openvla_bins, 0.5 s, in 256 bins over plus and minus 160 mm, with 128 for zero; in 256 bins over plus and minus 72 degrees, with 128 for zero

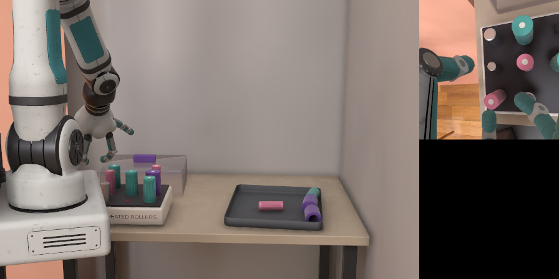R -306 26 1584, -22 69 69, 34 72 -61, 61, tips 0 -39 147, 112 -36 129, 23 31 147, -23 31 147, -112 -37 130. Base. Camera 554, 0 -98 -22

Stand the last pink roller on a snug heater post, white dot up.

234 134 141 136 186 143 102 128 128 128 128 128 128 128 128 128 128 128 128 128 128 128 128 128 128
